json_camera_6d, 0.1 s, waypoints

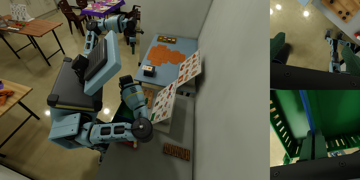R -52 85 916, 0 66 75, -33 71 -62, 3. L -22 -352 1089, 0 66 75, 12 75 -65, 110. Base. Camera 1070, 0 -66 -75
{"right": {"position": [-0.052, 0.085, 0.916], "rotation": [0.943, 0.249, -0.222, -0.334, 0.712, -0.618], "gripper": 0.003}, "left": {"position": [-0.022, -0.352, 1.089], "rotation": [0.992, -0.095, 0.080, 0.124, 0.746, -0.654], "gripper": 0.110}, "base": [0.000, 0.000, 0.000]}

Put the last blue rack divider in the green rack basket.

{"right": {"position": [-0.052, 0.093, 0.924], "rotation": [0.942, 0.236, -0.238, -0.335, 0.708, -0.622], "gripper": 0.000}, "left": {"position": [-0.022, -0.353, 1.089], "rotation": [0.992, -0.095, 0.081, 0.125, 0.747, -0.654], "gripper": 0.110}, "base": [0.000, 0.001, 0.000]}
